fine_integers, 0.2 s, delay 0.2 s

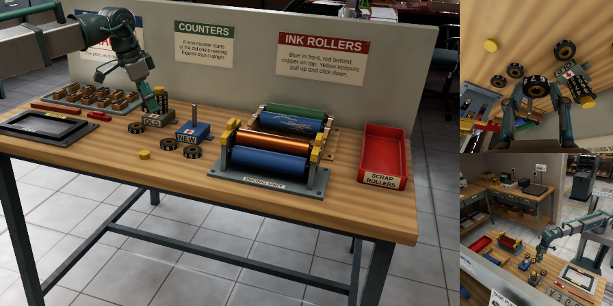R 647 -334 968, 22 -23 -95, 73 68 0, 48. Base. Camera -302 -844 1388, 85 25 -47, 30 -95 4
64688,-33449,96774,11407,26033,-1784,4826,0,0,0

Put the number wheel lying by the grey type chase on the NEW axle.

68172,-39415,98996,15735,23978,-2510,3907,2,3,0
